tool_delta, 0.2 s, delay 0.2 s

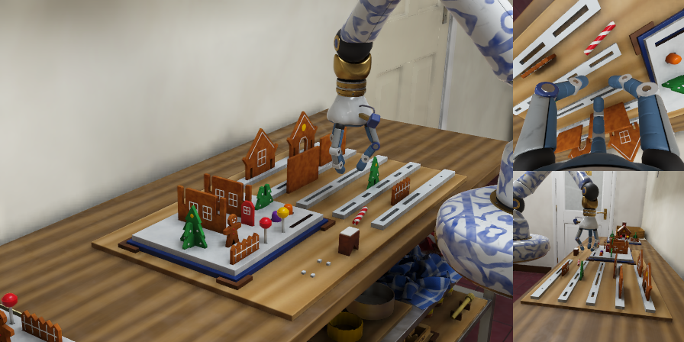R 195 506 1443, 1 100 -1, -99 1 11, 36, tips 0 -26 147, 22 13 146, -22 13 146. Camera 1397, 0 34 94, 100 -1 0

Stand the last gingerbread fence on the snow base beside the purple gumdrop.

R466434516499500534501t500500500i500500500m500500500
